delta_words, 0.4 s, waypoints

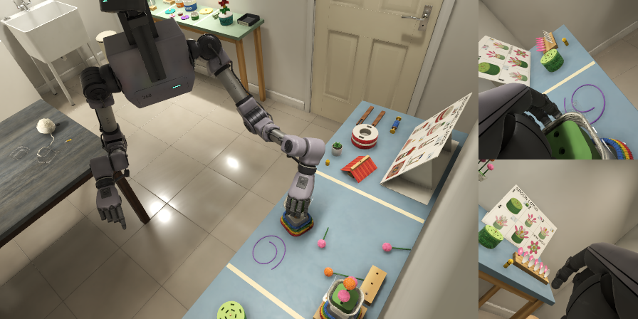R -546 933 610, 7 86 -50, 43 -48 -76, 32, tips 15 14 125, 23 79 126, 5 43 74, -11 40 66, -27 37 59. L 86 1002 689, 1 100 1, 49 -1 87, 93, tips 15 14 122, 25 -96 125, 5 -94 125, -15 -97 122, -37 -89 109. Base. Camera 1151, -9 73 68, 99 13 0

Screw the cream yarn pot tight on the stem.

R right 0 close 1t500500500i500500500m500500500r500500500l500500499 L left 1 down 2 away 2 cw 38 tipleft 1 close 15t500485504i499509501m500504500r500503501l500500500
